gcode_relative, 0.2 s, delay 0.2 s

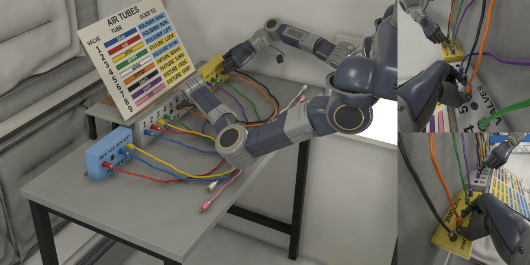R 703 -362 62, 75 0 -66, -2 100 -3, 10, tips 15 29 124, 15 65 126, 6 43 71, -10 40 64, -21 39 59. L 701 -41 63, 74 -10 -66, 13 99 0, 9, tips 15 -29 125, 15 -64 126, 7 -42 72, -10 -39 64, -21 -39 58. Base. Camera -170 1330 933, 44 -74 -52, -87 -50 -1

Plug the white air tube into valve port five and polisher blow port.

T1 G91 G1 X-18.0 Y-5.1 Z13.2 A-0.5 B1.6 C-5.2 S9.8
T1 M100 (middle) 0.0 0.9 0.9
T2 G91 G1 X-17.7 Y14.5 Z13.4 A0.1 B0.0 C4.9 S8.9
T2 M100 (ring) 0.0 -0.9 0.8
